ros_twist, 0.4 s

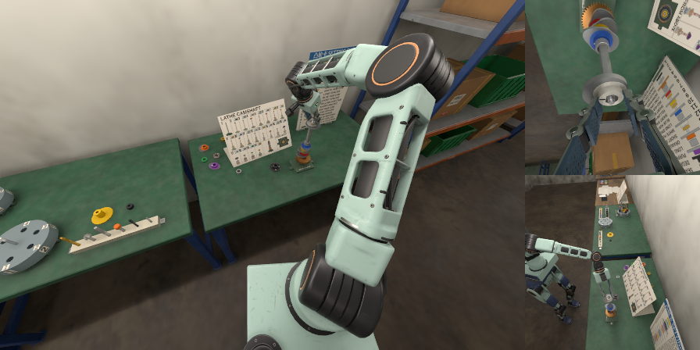R 700 -146 328, 37 -44 -82, 76 65 -1, 35. Base. Camera -4 130 803, 62 -4 -78, -6 -100 0

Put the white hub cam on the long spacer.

twist: {linear: {x: 0.002, y: 0.000, z: -0.135}, angular: {x: 0.02, y: 0.00, z: 0.00}}
gripper: {position: 0.000}
cmd_vel: {linear: {x: 0.000, y: 0.000}, angular: {z: 0.000}}
